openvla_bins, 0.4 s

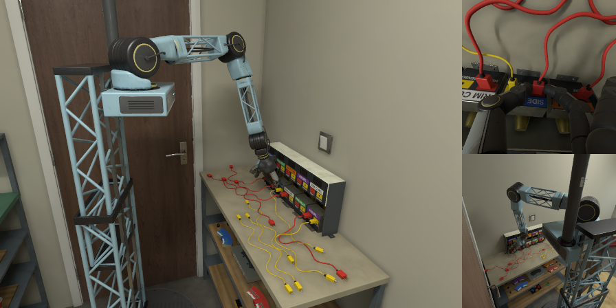R 228 160 1549, 33 82 47, -44 -31 84, 19, tips 0 -24 175, 30 124 158, 0 18 177, -30 125 157. Base. Camera 737, 2 -94 -34

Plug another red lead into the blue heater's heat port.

128 128 128 128 128 128 57 128 132 129 128 128 128 128 130 129 128 128 128 128 128 128
